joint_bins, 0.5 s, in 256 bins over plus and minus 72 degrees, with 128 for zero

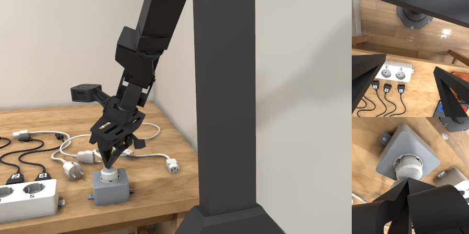R joints 6 12 115 26 43 -71, 455 -365 74, 19 32 -93, -86 51 0, 0. L joints 64 39 38 2 104 65, 285 -3 220, -3 0 -100, -1 100 0, 66. Camera -122 -383 369, 92 -20 -33, -20 -98 2

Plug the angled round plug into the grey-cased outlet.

128 129 128 128 128 128 0 128 128 128 128 128 128 255
